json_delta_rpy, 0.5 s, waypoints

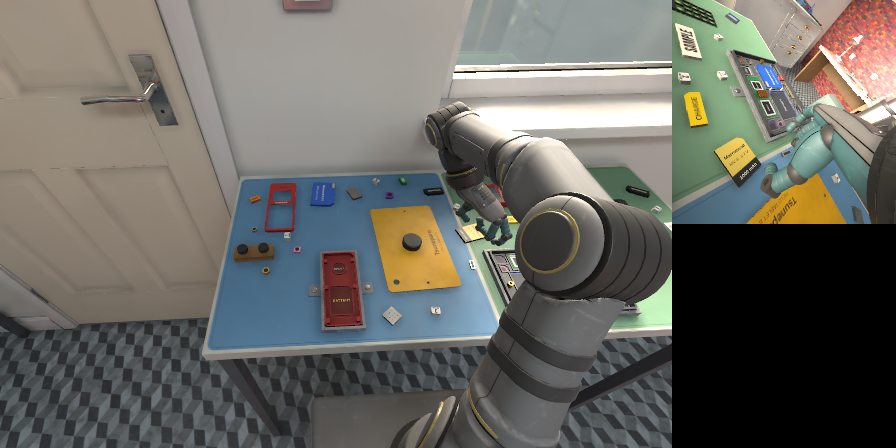R 413 -142 848, 5 -10 -99, -86 -51 1, 35, tips 13 7 93, 13 72 94, 6 37 62. Base. Head -3 48. Camera 18 154 1327, 67 -4 -74, -5 -100 0

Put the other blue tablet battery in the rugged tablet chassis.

{"arm": {"position": {"x": 97.7, "y": 174.9, "z": -0.3}, "rotation": {"roll": -5.2, "pitch": -3.4, "yaw": 31.7}, "grip": 0.45, "thumb": {"thumb_x": -0.1, "thumb_y": -0.2, "thumb_z": -0.1}, "index": {"index_x": 0.0, "index_y": -0.6, "index_z": 0.5}, "middle": {"middle_x": 0.0, "middle_y": 0.1, "middle_z": -0.1}}, "head": {"pan": -0.2, "tilt": 0.0}}
